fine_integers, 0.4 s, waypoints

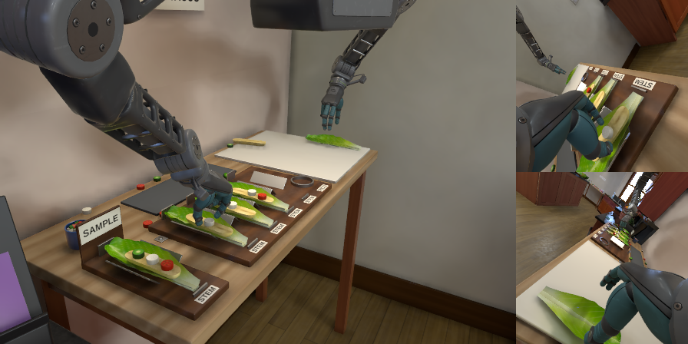R 264 -585 96, 1 1 -100, -14 99 0, 85, tips 15 -3 124, 24 97 126, 6 97 126, -10 40 66. L 143 187 57, 34 -4 -94, 12 99 0, 20, tips 15 -23 124, 15 -72 125, 6 -43 71, -10 -40 63. Base. Camera -430 745 479, 57 -73 -37, -78 -62 2
26447,-58539,9643,-2154,31226,74,8520,1506,-326,12428,2387,9664,12551,649,9724,12563,-979,3999,6612,14314,18715,5678,1652,27928,-288,2018,1474,-2256,12414,1543,-7227,12545,631,-4322,7093,-999,-4011,6342,0,0,0

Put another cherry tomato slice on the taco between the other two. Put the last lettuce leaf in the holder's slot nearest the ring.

26448,-58532,9642,-2154,31226,73,8532,1520,-263,12411,2399,9699,12551,624,9752,12484,-980,3986,6560,14529,17993,10071,1654,27928,-285,2107,1483,-2135,12417,1547,-7201,12541,630,-4390,7359,-1002,-4004,6539,5,6,0
